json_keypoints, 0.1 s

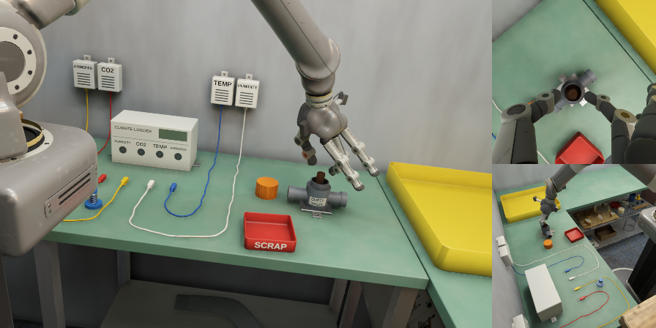R 612 -442 125, 28 -22 -94, -62 -79 0, 42, tips 0 -36 176, 30 125 156, 0 29 177, -30 125 157. Base. Camera -341 -361 507, 91 11 -40, 16 -98 10
{"arm": {"points": [578.0, -416.4, 237.5, 630.6, -418.1, 125.3, 592.4, -466.6, 125.1], "thumb": [0.0, -35.8, 175.7], "index": [30.3, 124.9, 156.4], "middle": [0.0, 29.2, 177.5], "ring": [-30.3, 124.9, 156.5]}, "base": [0.0, 0.0, 0.000]}

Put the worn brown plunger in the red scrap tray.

{"arm": {"points": [578.9, -415.9, 221.7, 629.1, -421.1, 109.5, 595.8, -463.1, 109.4], "thumb": [0.0, -30.8, 175.7], "index": [30.3, 124.7, 156.0], "middle": [0.0, 26.4, 177.5], "ring": [-30.3, 123.9, 156.7]}}
